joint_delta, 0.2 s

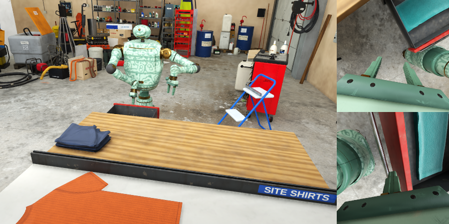R joints 78 0 -141 116 57 -85 79, 253 -52 772, 32 0 -95, 95 -1 32, 0. L joints 17 69 -19 128 103 -106 31, 360 332 964, 13 -12 -98, -71 -71 -1, 60. Torso joints 374. Base. Camera 2447 598 1697, -91 -12 -40, -15 99 3

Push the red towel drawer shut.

R478528523481480458481501 L500500500500500500499500
